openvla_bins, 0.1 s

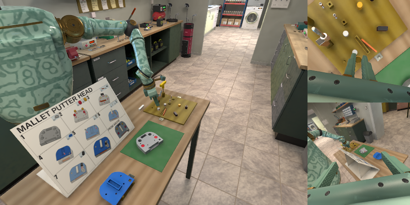R -587 11 340, 87 -3 50, 41 62 -68, 110. L 20 3 1004, 33 75 57, 16 56 -82, 15. Base. Camera 622, -1 -83 -56

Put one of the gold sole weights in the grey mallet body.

128 128 128 128 128 128 255 125 134 115 129 138 135 28 128 128 128
